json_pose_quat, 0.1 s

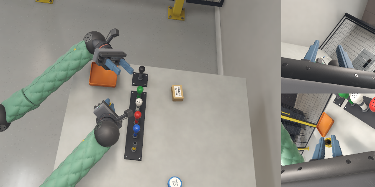R 908 357 136, 8 85 -53, 63 -45 -63, 17. L 954 380 330, 49 -82 29, -83 -34 44, 46. Camera 858 -326 1350, 12 51 -85, 99 -7 10
{"right": {"position": [0.908, 0.357, 0.136], "rotation": [0.444, -0.829, -0.278, -0.196], "gripper": 0.017}, "left": {"position": [0.954, 0.380, 0.330], "rotation": [0.551, 0.571, -0.166, 0.585], "gripper": 0.046}}

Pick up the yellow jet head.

{"right": {"position": [0.914, 0.343, 0.155], "rotation": [0.501, -0.822, -0.209, -0.175], "gripper": 0.000}}
